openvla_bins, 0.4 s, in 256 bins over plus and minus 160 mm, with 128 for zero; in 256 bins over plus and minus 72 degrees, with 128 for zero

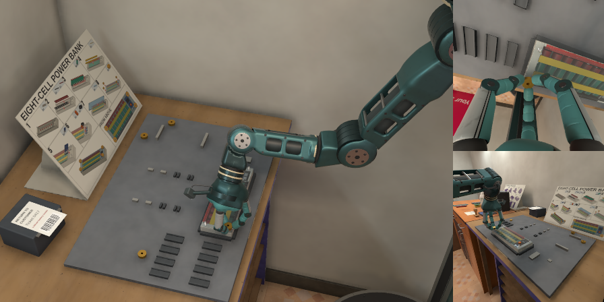R 5 183 1571, 1 73 69, 46 -61 64, 16, tips 0 -17 152, 13 8 152, -14 8 152. Base. Camera 1267, 0 -73 -68

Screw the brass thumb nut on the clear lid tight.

128 128 128 128 178 177 1 128 128 128 128 128 128 128 128 128 128 128 128
